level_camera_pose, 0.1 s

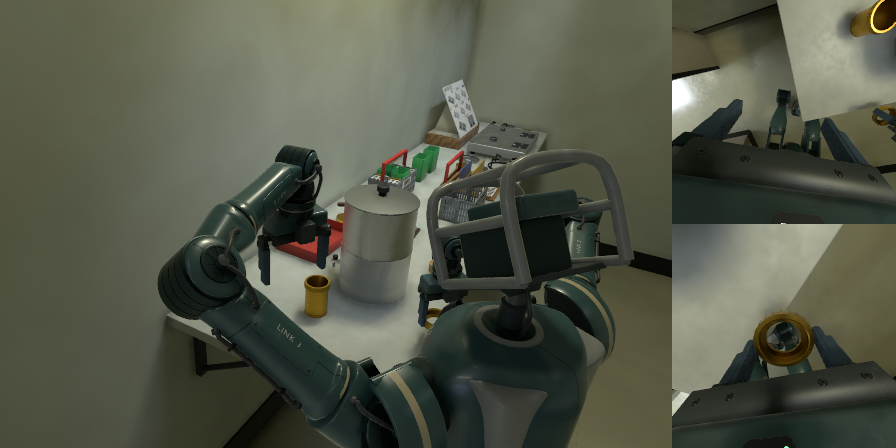R 298 710 962, 0 100 0, 95 0 30, 75. L -49 480 779, 0 100 0, 83 0 56, 110. Base. Camera 1574, 3 44 90, 100 -6 0
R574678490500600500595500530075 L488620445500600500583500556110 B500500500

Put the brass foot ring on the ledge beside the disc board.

R574677490500600500595500530063 B508468503
